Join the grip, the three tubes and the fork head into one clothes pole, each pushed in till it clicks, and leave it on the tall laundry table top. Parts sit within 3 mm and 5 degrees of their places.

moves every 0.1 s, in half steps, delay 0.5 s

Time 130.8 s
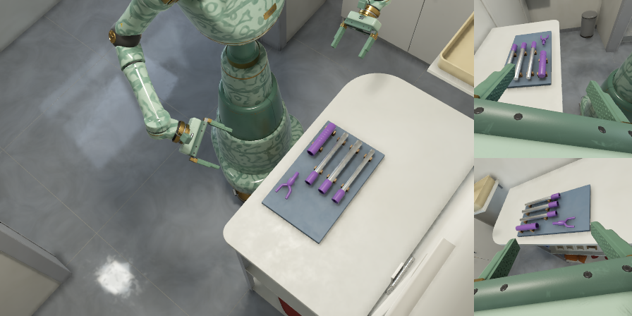C564 R458856427585550481463529412110e391801500 L561862514445542428435533569110e545810602

hold
B500499500
B499495500
B497490499
B496484498
B494479498
B493474498
B492470498
B492466497
B491464497
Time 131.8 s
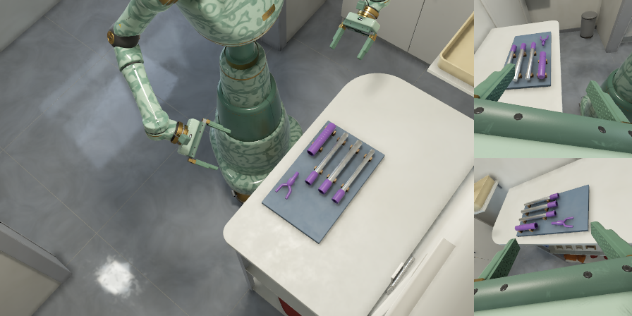C564 R456856426584550481463529412110e389801499 L560862513445542428435533569110e543810600

B489461497
B489459497
B489457496
B488456496
B488457497
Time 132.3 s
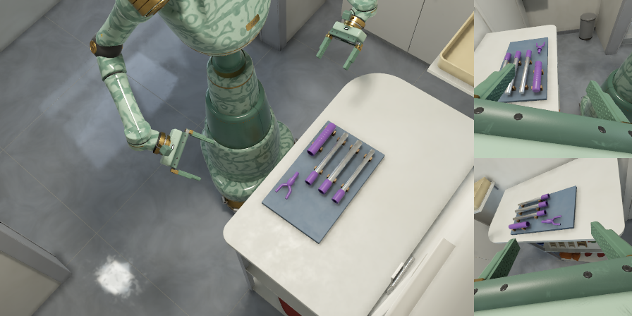C564 R442856417584550480462529412110e377801492 L546862503444542428436533569110e532810592

B489457497
B489458496
B490461496
B491464497
B491466498
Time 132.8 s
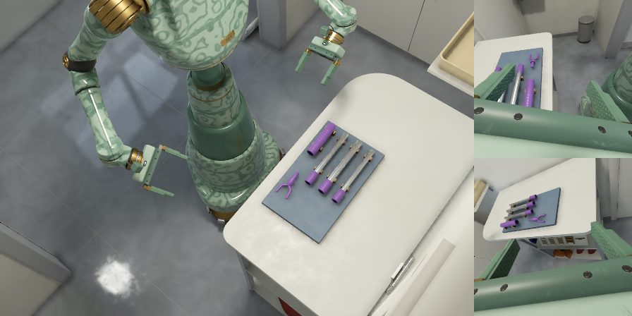C564 R422857405584550479461529413110e358801481 L527862489444542429437533570110e514810578

B492470498
B493474498
B494479498
B496484498
B497489499
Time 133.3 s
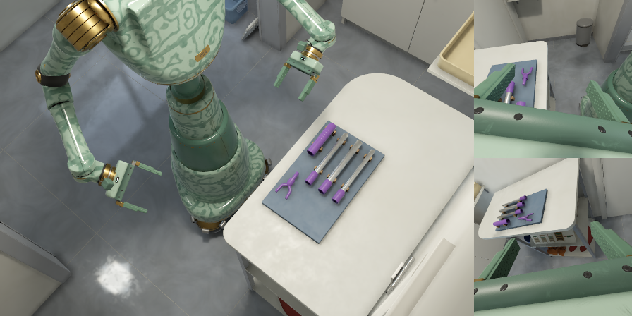C564 R402857393584550478460529413110e339801470 L508861477443542430438533571110e497810565

B499494500
hold
hold
R503498501500500500460 L502498499500500500460
R515496505498496501460 L511492491503498498460
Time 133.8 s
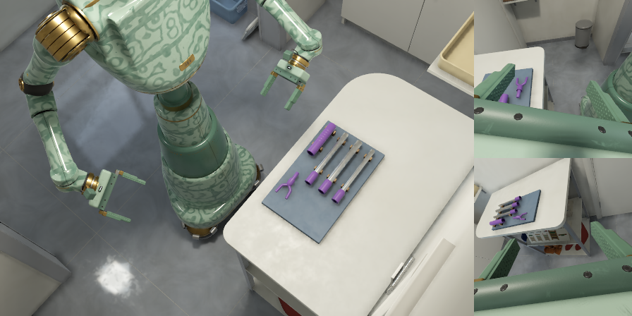C564 R391856387584550477459529414110e327801463 L498861470442542430438533571110e486810558

R531492510496490505460 L523484480506496494460
R557484515492480507480 L543474463511492491471
R582478521490472511500 L560464448514488487500
R597474527488468512500e510512457 L573456439517488485500
R602472528488466512500e519516449 L576452437519486484500
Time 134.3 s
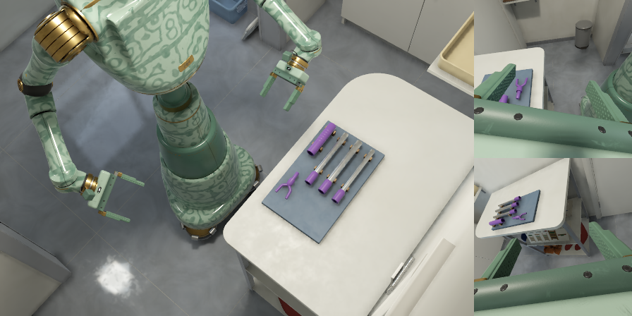C564 R391856386584550478459529413089e326801462 L498861469442542430438533571093e485810557

R602472528488464512500e527520440 L579450437519486482500
R601470529488464512500e535520433 L577450438519486482500
R601472529488464512500e544522428 L578450436519486482500
R602472528486466513500e555520424 L578450436519484484500
R602472528488466514500e568520423 L577450438519484484500
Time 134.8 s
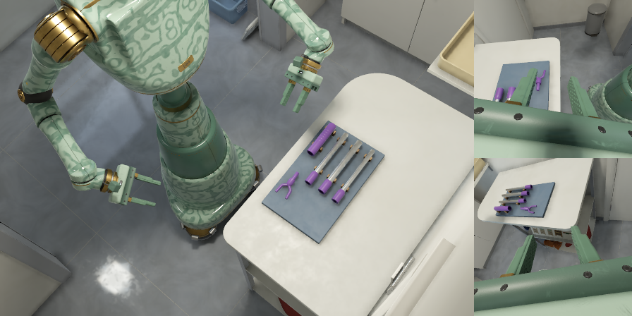C564 R410852392583555491477519405054e327803456 L512853457453556431436531570048e493808552

R601470529489464513500e582516422 L576448437518486483480
R600472527488464512500 L577450438519486482500
R600472527488464512500 L575450438519486482500
R600472527488464512500 L569454443517486485500
R600470527488464512500 L559460454514490487500
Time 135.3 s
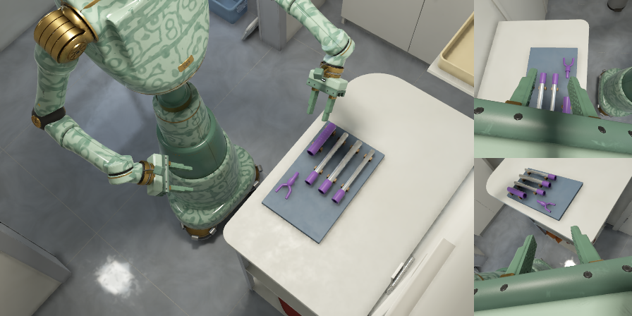C564 R437845399576564510507508401054e337808439 L532840440472573438431530566048e506800537

R601470529486464513500e628486453 L538474471510492489500
R600470527486466513480e630478465 L519486484
R601468529488466512500e633466473 L509494495
R597470527488466512500
R593472524488466512500
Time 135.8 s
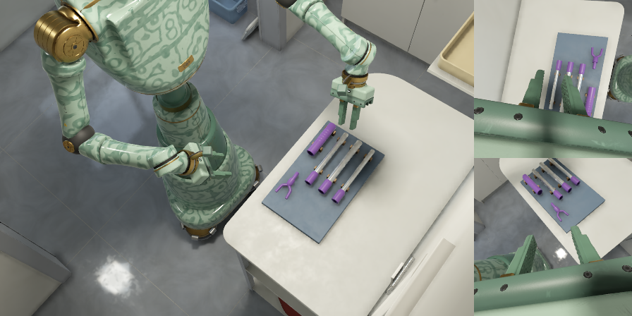C564 R461839405564573524535501406054e361810419 L550829426489584447428530563028e515785514

R585474522488470512500
R564478518491478508500
R542486512493486504500
R519492505498492501500
L496498500502500499500
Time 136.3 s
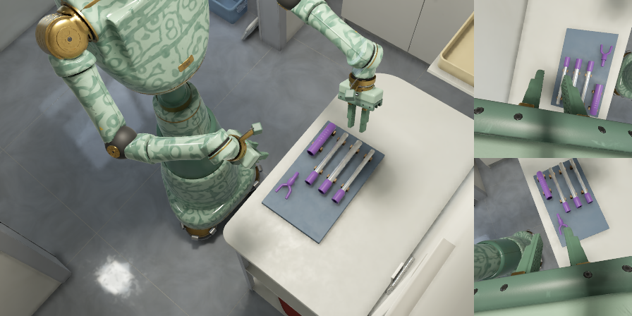C564 R490831412543584534565497424034e395803410 L556825421495587451427531562028e516778507

hold
hold
hold
hold
hold
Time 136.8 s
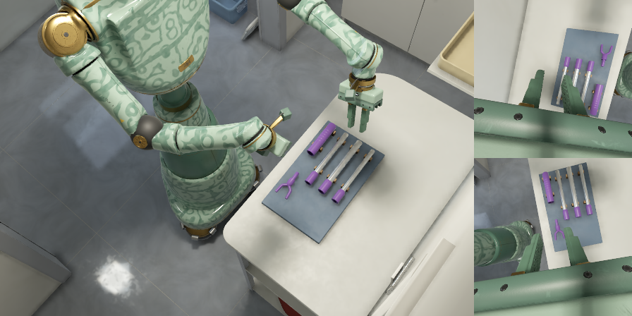C564 R503827415533588535577497436034e415792410 L556825421495587451427531562028e516778507

L500498500e511488507
Le519480512
Le520476514
L500498500e519474512
Le516474511
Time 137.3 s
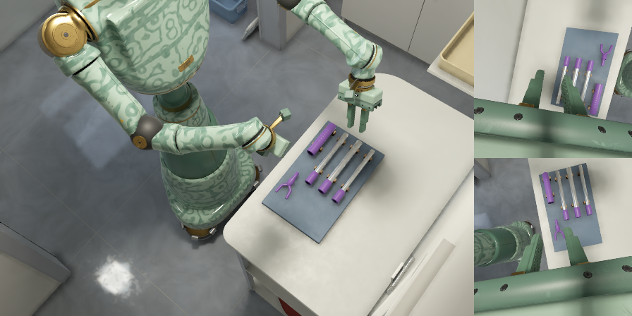C564 R503827415533587535576497436034e415792410 L555825421495587451427530562028e516778507

hold
hold
hold
hold
Re495488480
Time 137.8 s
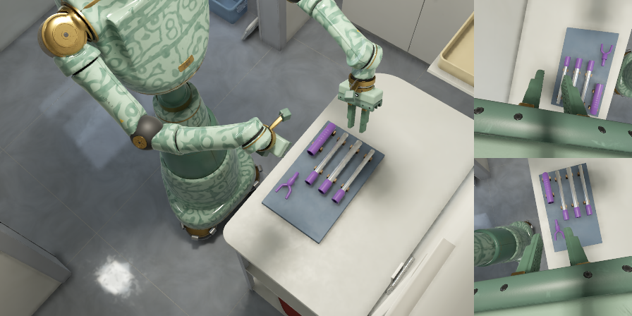C564 R503827415533587535576497435034e415792410 L556825421495587451427530562028e520774509

Re490476459
Re489466453
Re491464457
Re492460458
Re496466465 L499500503
R499498498
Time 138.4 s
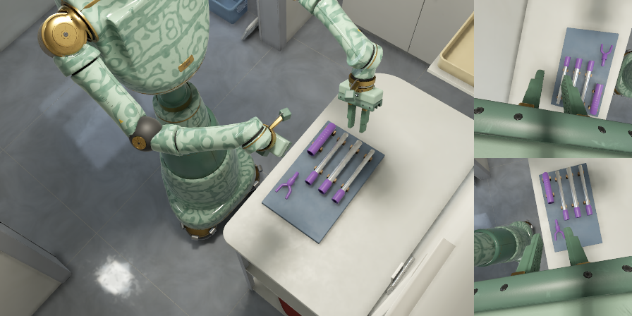C564 R503827415533587535576497436034e414791409 L556826421495587451427530562028e521772509

R500500500500500500500
hold
hold
hold
R498500501
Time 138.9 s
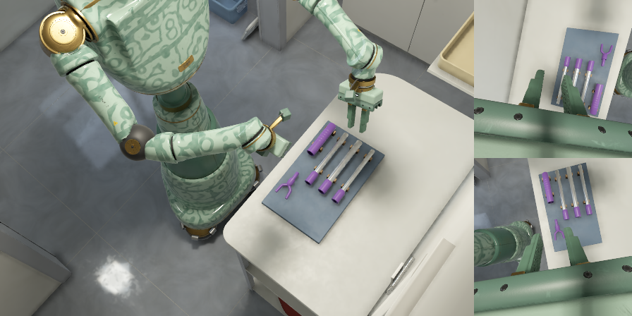C564 R503827415533587535576497436034e412782398 L555825421495587451427530562028e521772509

R498504501 L498506501
R497514499e499510494 L498514501e501516502
R500524500e499520494 L498524501e499530503
R500532500e499530494 L500532500e498540501
R501534502e501536497 L500536500e497544499
R498546501e499544498 L500546500e497550499
R498554501e500548500 L500552500e496554498
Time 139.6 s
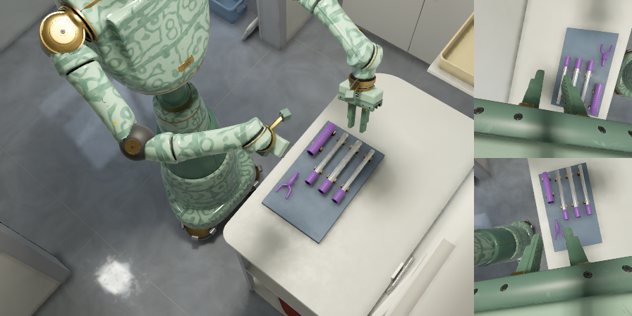C564 R503828415533587535576497436034e412782397 L555826421495587451427530562028e521772509

R498556501e500548500 L500556500e495556499
R500552500e500548500 L498554501e497554499
R500546500e499546498 L498546501e498550501
R500542500e499544498 L500540500e501548502
R498544501e500544496 L500544500e501550502
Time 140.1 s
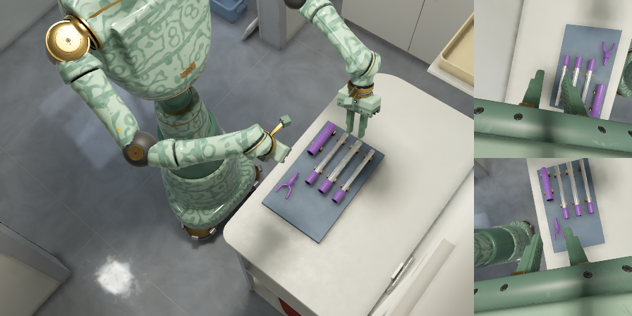C564 R503837415533587535576497435034e412790396 L555835421495587451427530562028e521782509

R498544501e500546496 L500544500e501552502
R498546501e500546496 L498546501e501552502
R500542500e500544496 L498542501e501548502
R500544500e500544496 L498544501e501548502
R498542501e500544496 L500542500e501548502
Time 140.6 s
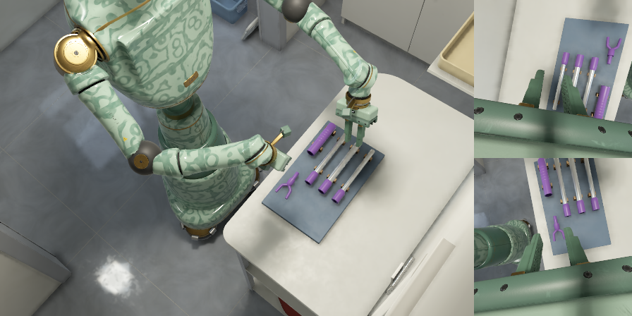C564 R503851415533587535576497435034e412802396 L555849421495587451427530562028e520796509

R498544501e500546496 L500546500e501550502
R500540500e500544496 L500542500e504548502
R500544500e501544495 L499544503e504550502
R498542501e500544493 L499542503e504550502
R498544501e499544494 L498544501e504550502
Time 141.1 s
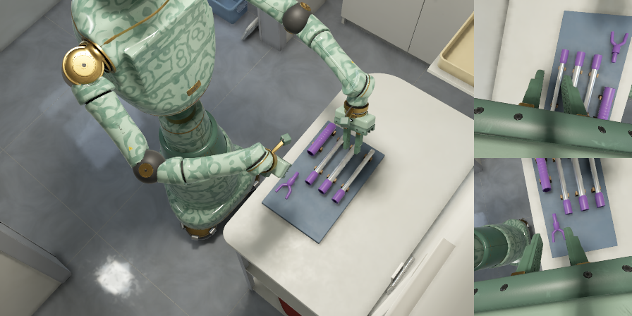C564 R503862415533587535576497435034e412814395 L555860421495587451428530562028e520809509

R500542500e501544495 L500542500e503548501
R500540500e501544495 L500540500e504548502
R500538500e500542493 L500538500e504548502
R498540501e499542491 L500538500e504548502
R498544501e500544493 L498544501e504550502
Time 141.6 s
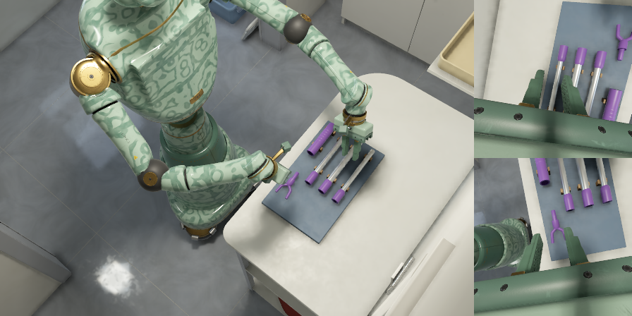C564 R503874415533588535576497435034e412826394 L555872421495587451427530562028e521822510

R500542500e500542493 L498542501e506548503
R500540500e501542490 L500540500e506548503
R498540501e501544490 L500540500e506550503
R498542501e501544490 L500540500e506552503
R500538500e502542487 L498538501e507550505
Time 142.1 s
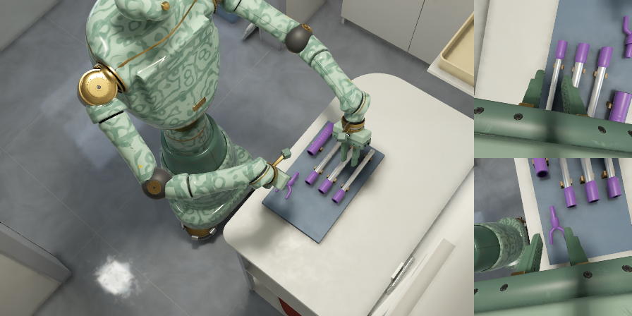C564 R503885415533587535576497436034e412837392 L556883421495587451427530562028e522835510

R500532500e503538485 L498532501e510548506
R500522500e502528487 L500522500e506536503
R498512501e500516493 L500512500e503522501
Re500504496
hold
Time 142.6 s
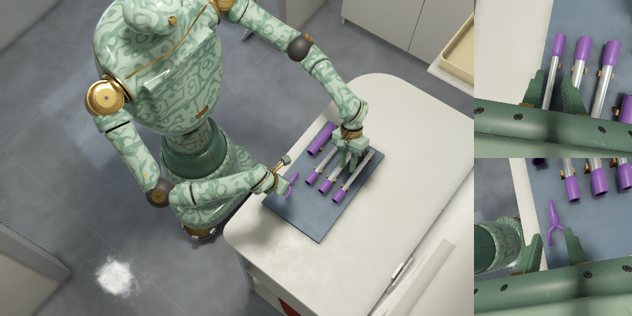C564 R503896415533588535576497436034e412848389 L556894421495587451427530562028e524848511

L498500501
hold
hold
R503508505 L503510501
R509518511 L506520499
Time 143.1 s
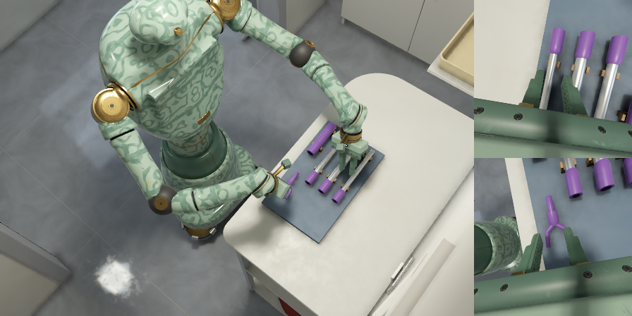C564 R503901415533587535576497435034e413854387 L556899421495587451427530562028e525856512

R517532518 L512536497
R521540520499500498500 L515546494
R521542520 L514546492
R517538518 L507540489
R514534515 L502532487499498498500
R512528512 L499526487
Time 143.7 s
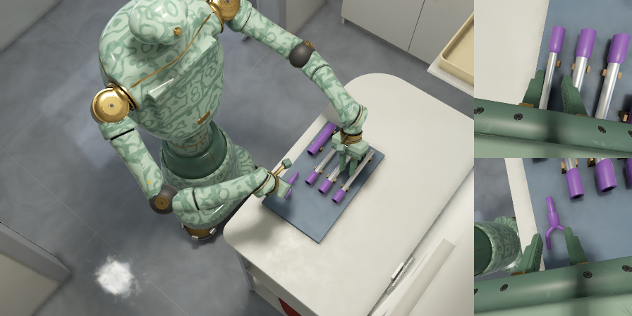C564 R503903416533587535576497436034e414855388 L556901421495587451428530562028e525856511

R508520509 L499518491
R504512507 L499510494
L499504498
hold
hold
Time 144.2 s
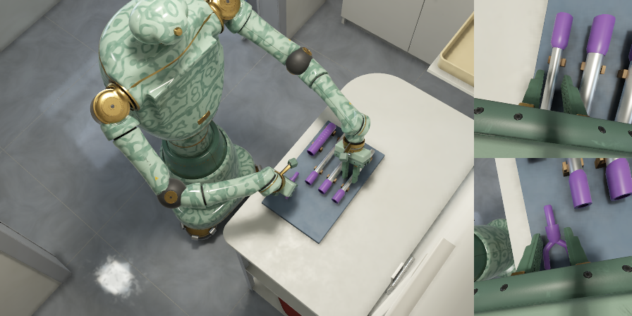C564 R509913421534587535576496436034e418859394 L559912418495587451427530562028e522857505

R500500500500500500466 L498500501500500500472
hold
hold
hold
hold
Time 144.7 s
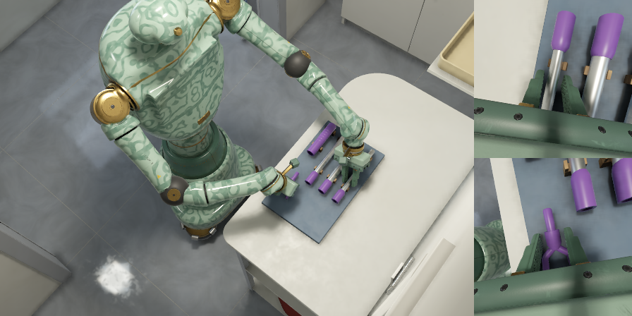C564 R510916422534587535576496436034e420860396 L559914417496587451427531561028e520857503

hold
R498492501497500502500 L500492500
R499482498493500504500 L498482501
R499466491488500507500 L496462500497500499500
R499452482486500508500 L488450503496500498500
R503442466486500504500 L474440506494500494500
R508440447487500498500 L457440509495500491500
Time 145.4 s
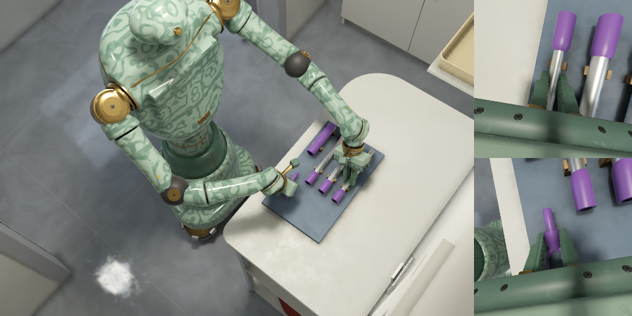C564 R510916422534587535576496436020e420860396 L559914417496587451427531561015e520857503

R514450429491502493500 L439454510492502491500
R516462416492502491500 L431468508492502491500
R519474410491500489500 L438480501494500494500
R518480413491500489500 L456488496496500498500
R519488433493500492500 L475496494
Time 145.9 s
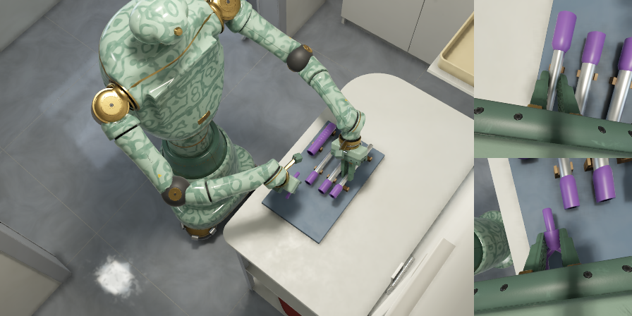C564 R510907418530592526577493436020e422854393 L556905417498586449428534560015e523857509

R520490458494502494500
R517494485
R510496501 L500498500
R506498506
hold
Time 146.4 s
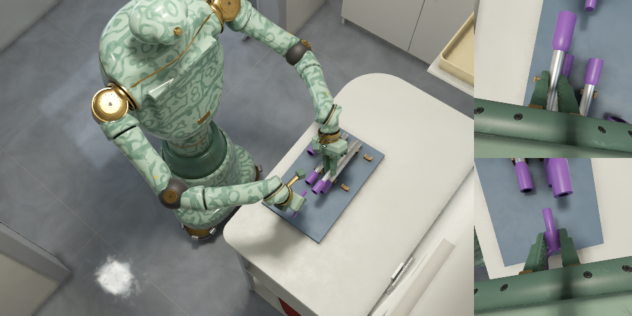C564 R514898397537591519576483437020e422848388 L541897419503583444431542558015e522862518

hold
hold
hold
hold
R497498502 L498498501
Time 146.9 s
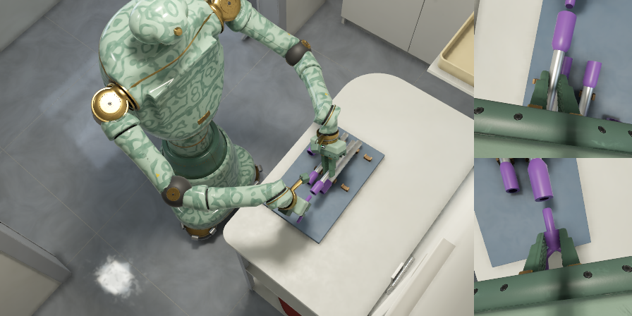C564 R518897392539591516575479437020e425846389 L540897418503583444431542559015e522862518

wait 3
L496500498
L493500495
L489500490
L487498486498502501500
L486498485
L484498484
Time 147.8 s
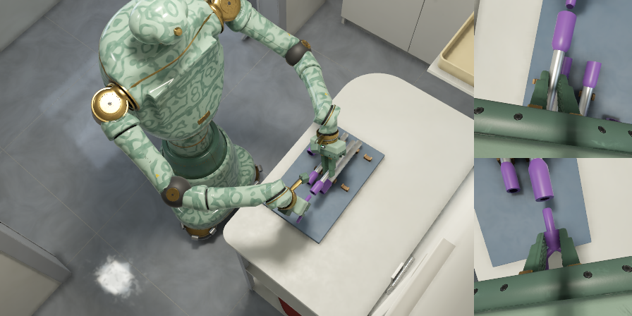C564 R518896392539591516574479437020e424846389 L540897418503583444431542559015e522862518

L483498482
L482498481
R501498502 L482498481
R503500505 L483500482
R505500509502498499500 L485500483498500501500
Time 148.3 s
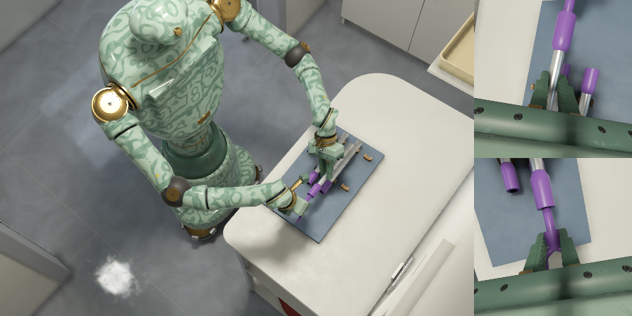C564 R518896392539591516574479437020e424846389 L538897416502582443431542559015e521863516

R509498511502498496500 L486498485
R514496520 L483496482497502502500
R516496528504498495500 L477496481495504503500
R518494531 L476496479
R518494531 L473496478
